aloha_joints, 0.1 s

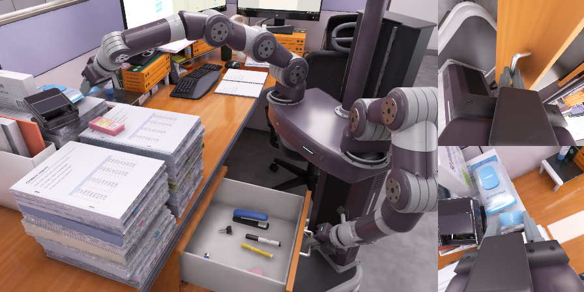R joints 2 51 3 47 135 -60 -105, 687 -343 581, 36 -62 -70, -87 -50 0, 49. L joints 67 53 80 78 93 24 -126, 151 164 126, 20 -57 -79, 59 -58 57, 10. Torso joints 649. Camera 720 677 1008, -34 -75 -57, -91 42 0
[1.164, 0.932, 1.391, 1.354, 1.621, 0.426, -2.195, 0.10, 0.033, 0.892, 0.058, 0.815, 2.363, -1.042, -1.837, 0.52, 0.649]

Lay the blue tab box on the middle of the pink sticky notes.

[1.163, 0.932, 1.392, 1.359, 1.616, 0.421, -2.196, 0.00, 0.035, 0.880, 0.063, 0.826, 2.362, -1.037, -1.834, 0.41, 0.649]
